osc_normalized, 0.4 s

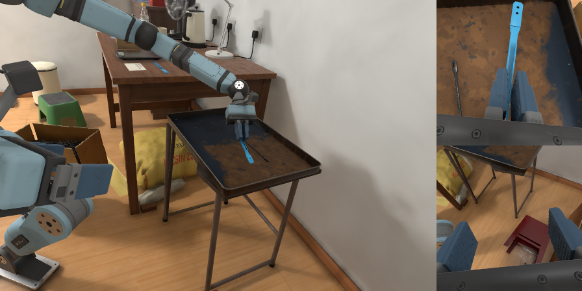R 570 -50 865, 16 87 -47, 99 -14 7, 88. L 669 514 679, 38 -65 -66, -87 -50 0, 9. Camera 831 -260 1083, -26 83 -50, 93 35 9

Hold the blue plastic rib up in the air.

[0.038, 0.242, -0.132, -0.066, 0.027, 0.001, 0.24, -0.106, -0.476, 0.249, -0.004, 0.004, -0.307, 1.00]
